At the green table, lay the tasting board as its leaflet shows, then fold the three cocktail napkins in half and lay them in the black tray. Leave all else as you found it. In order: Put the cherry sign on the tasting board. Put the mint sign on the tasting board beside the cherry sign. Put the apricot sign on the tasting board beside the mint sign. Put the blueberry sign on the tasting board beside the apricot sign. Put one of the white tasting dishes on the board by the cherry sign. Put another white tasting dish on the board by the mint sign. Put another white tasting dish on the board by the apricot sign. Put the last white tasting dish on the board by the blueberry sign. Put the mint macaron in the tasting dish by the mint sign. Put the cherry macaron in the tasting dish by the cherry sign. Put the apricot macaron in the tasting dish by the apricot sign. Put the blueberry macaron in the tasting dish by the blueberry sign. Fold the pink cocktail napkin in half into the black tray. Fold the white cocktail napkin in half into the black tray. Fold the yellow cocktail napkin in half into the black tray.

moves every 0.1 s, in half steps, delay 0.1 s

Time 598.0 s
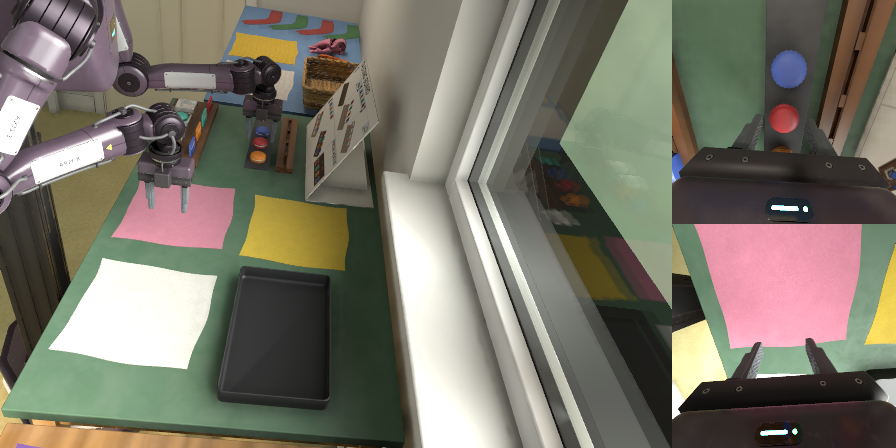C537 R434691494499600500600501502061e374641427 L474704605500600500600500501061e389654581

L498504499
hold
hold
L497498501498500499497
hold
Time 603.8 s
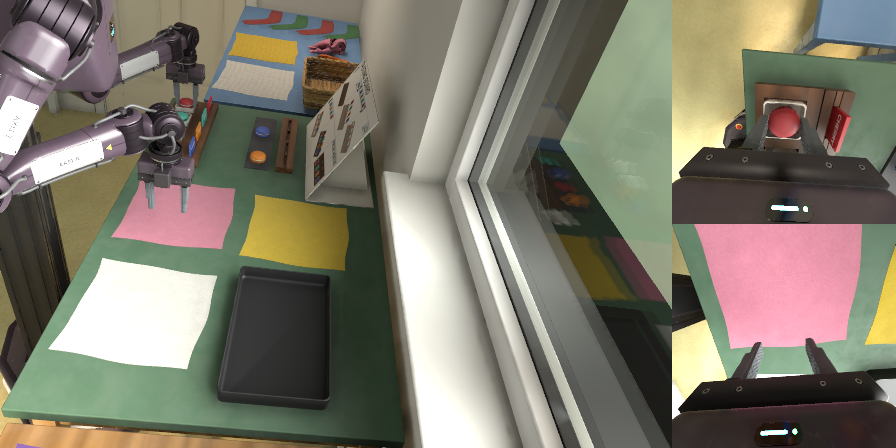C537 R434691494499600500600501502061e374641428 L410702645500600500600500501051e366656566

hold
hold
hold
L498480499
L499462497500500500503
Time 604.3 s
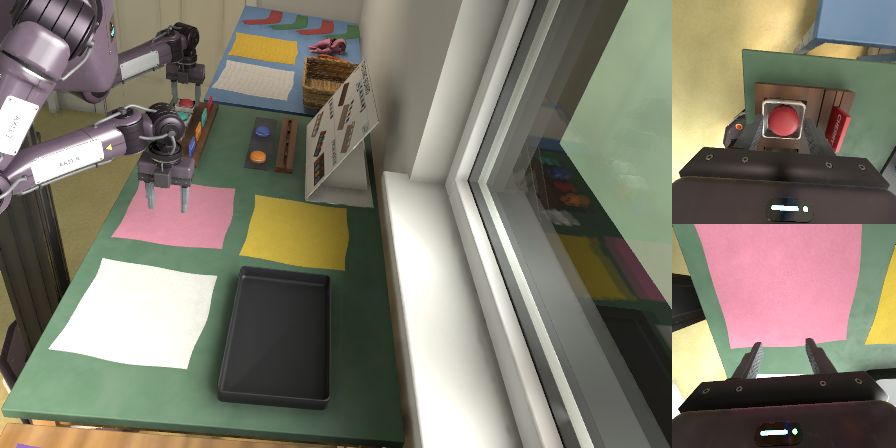C537 R434691494499600500600501502061e374641428 L410702645500600500600500501058e366656566

L508450491
L518450480
L536466465
L550488452
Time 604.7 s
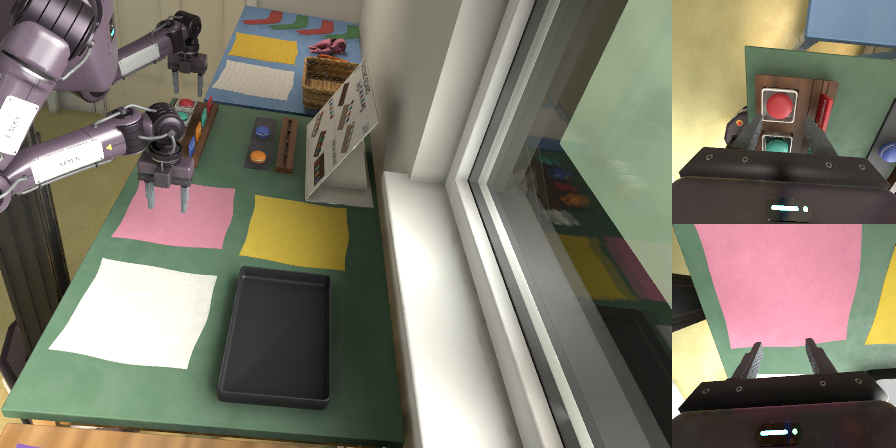C537 R434691494499600500600501502061e374641428 L413692642500600500600500501061e365656568

L556498446
L556498446
L556498446
L556498446
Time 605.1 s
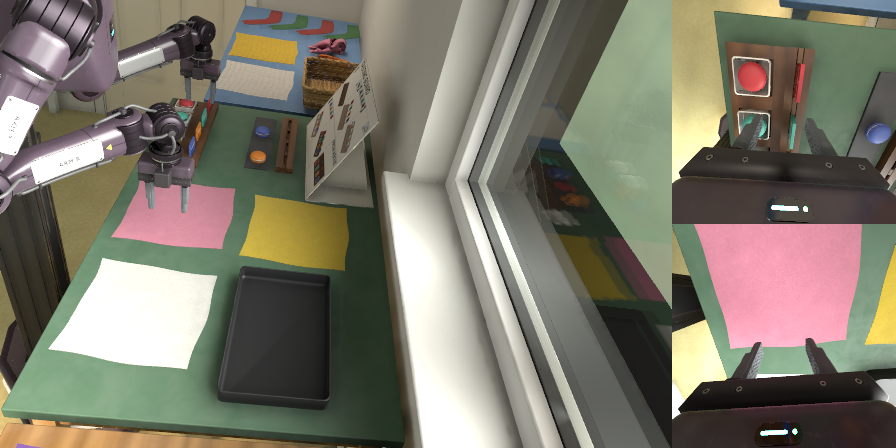C537 R434691494499600500600501502061e374641428 L427691629500600500600500501061e363656569

L556500446
L557500445
L558498446
L556498446e516502525
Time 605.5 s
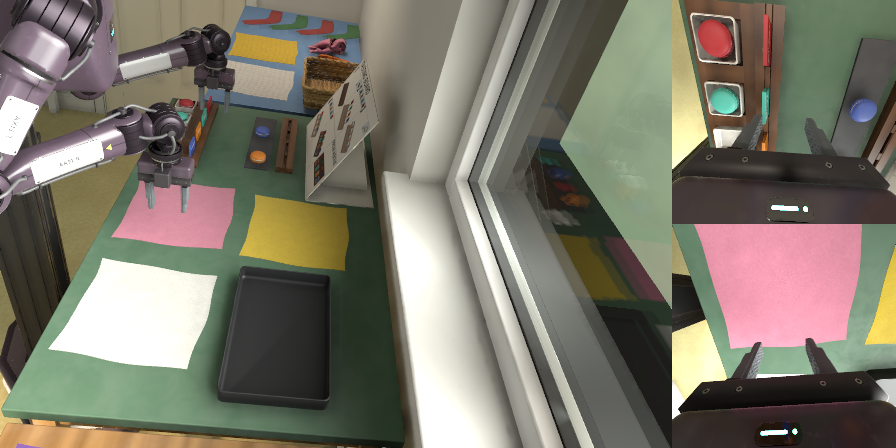C537 R434691494499600500600501502061e374641428 L438692619500600500600500501061e363656571

L556498446
L556498446
L556498446
L556500446
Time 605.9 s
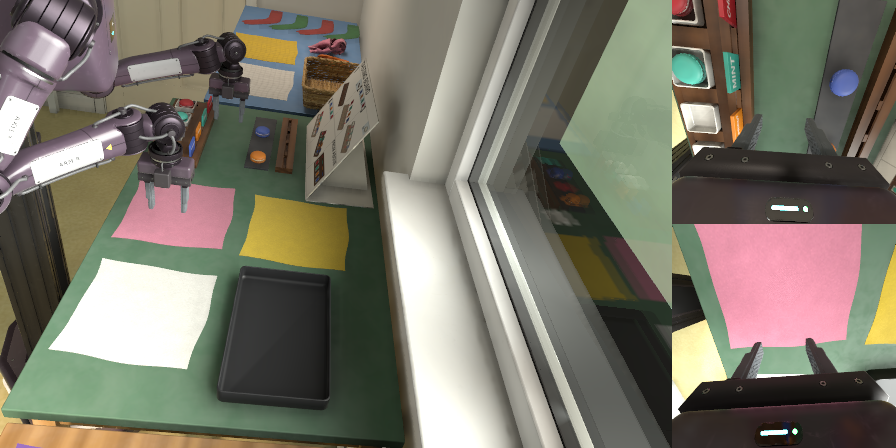C537 R434691494499600500600501502061e374641428 L451691607500600500600500501061e368656576

L556498446
L557498447
L557498447
L556500446
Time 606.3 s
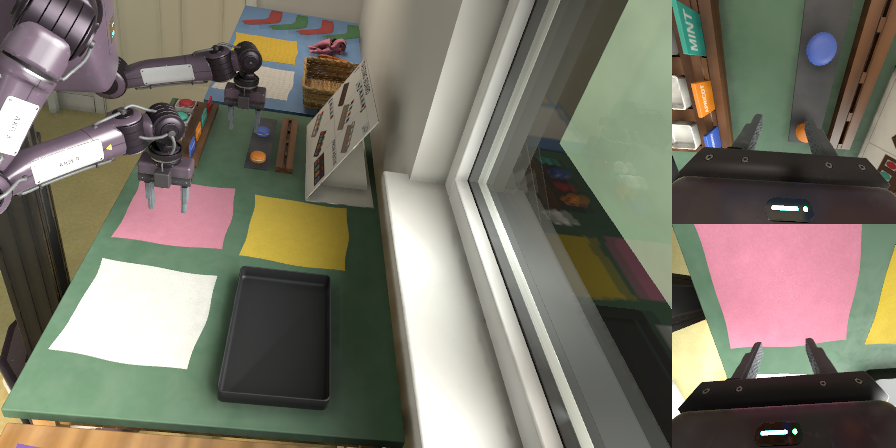C537 R434691494499600500600501502061e374641428 L464692596500600500600500501061e376656578

L551514451
L542528457
L527544472
L509554489
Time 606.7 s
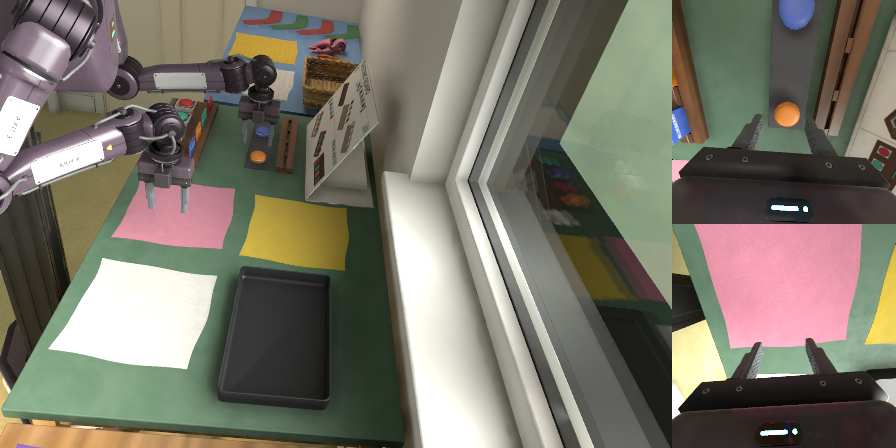C537 R434691494499600500600501502061e374641427 L475696586500600500600500501061e385655578

L499548497
L497534501
L497518501
hold
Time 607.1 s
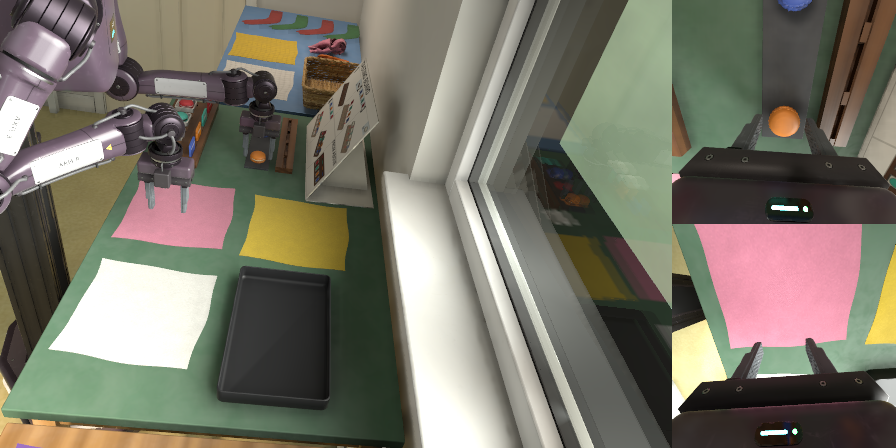C537 R434691494499600500600501502061e374641427 L475706585500600500600500501061e385655576

hold
hold
L500498500500500500497
L500498500500500500496
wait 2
